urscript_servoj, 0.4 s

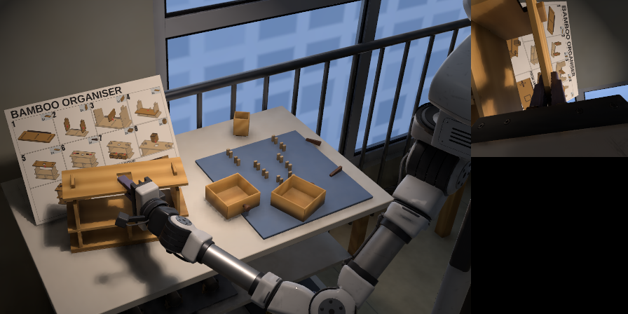R joints -85 46 74 90 73 23 -31, 869 271 167, 97 -25 0, 0 0 100, 8. Torso joints 622. Base. Camera -19 1070 1081, 47 -67 -58, -80 -60 3
servoj([-1.4749, 0.8104, 1.2871, 1.5643, 1.2786, 0.4092, -0.5341])
rq_move(237)
set_torso([0.622])
set_base([0.000, 0.000, 0.0000])

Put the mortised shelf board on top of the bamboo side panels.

servoj([-1.4676, 0.7724, 1.2707, 1.5403, 1.2588, 0.4263, -0.4714])
rq_move(255)
set_base([0.000, 0.000, 0.0001])
